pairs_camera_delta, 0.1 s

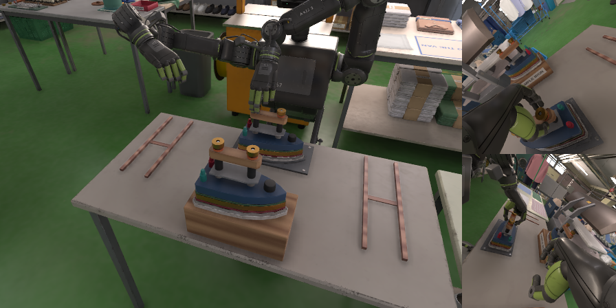R -169 -216 907, 20 78 60, 76 26 -59, 20, tips 16 22 106, 17 71 107, 6 44 74, -10 41 66, -22 39 59. L 85 -155 949, 0 77 64, 30 -61 73, 32, tips 16 -23 124, 23 -70 125, 7 -70 125, -10 -40 66, -22 -39 59. Base. Camera 667, 0 -77 -64

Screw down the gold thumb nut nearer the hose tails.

R: position x=+0 y=+0 z=+0 grip=+1 thumb thumb_x=+0 thumb_y=+0 thumb_z=+0 index index_x=+0 index_y=+0 index_z=+0 middle middle_x=+0 middle_y=+0 middle_z=-1 ring ring_x=+0 ring_y=+0 ring_z=+0 little little_x=+0 little_y=+0 little_z=+0 | L: position x=-1 y=+0 z=+0 rotation rx=-0.1 ry=-20.3 rz=-17.0 thumb thumb_x=+1 thumb_y=+1 thumb_z=+0 index index_x=+0 index_y=+0 index_z=+0 middle middle_x=+0 middle_y=+0 middle_z=+0 ring ring_x=+0 ring_y=+0 ring_z=+0 little little_x=+1 little_y=+0 little_z=+0 | base forward=+0 left=+0 turn_left=+0.0
